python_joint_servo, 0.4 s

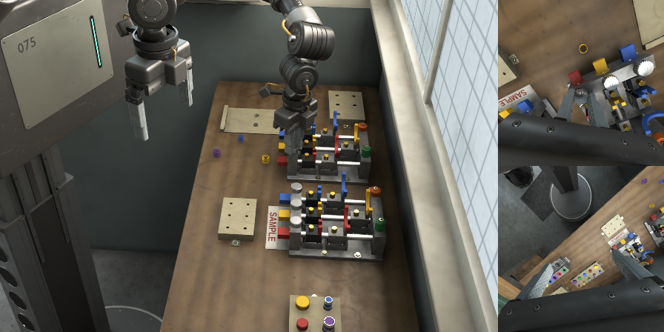R joints 134 -5 -96 119 -57 32 -138, 312 42 406, 0 0 -100, 0 100 0, 110. L joints 54 73 -76 117 -76 -18 119, 350 458 88, -1 0 -100, 19 98 0, 25. Torso joints 878. Base. Camera 875 -576 964, -42 65 -63, 84 54 0
right.servo_j([2.339, -0.094, -1.678, 2.084, -0.991, 0.558, -2.408])
right.gripper.move(0.110)
left.servo_j([0.936, 1.270, -1.327, 2.036, -1.320, -0.318, 2.080])
left.gripper.move(0.025)
torso.move(0.878)
base.move(0.000, 0.000, 0.000)

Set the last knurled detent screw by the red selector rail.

right.servo_j([2.339, -0.096, -1.678, 2.081, -0.992, 0.559, -2.410])
left.servo_j([0.934, 1.267, -1.328, 2.032, -1.320, -0.323, 1.151])
left.gripper.move(0.000)
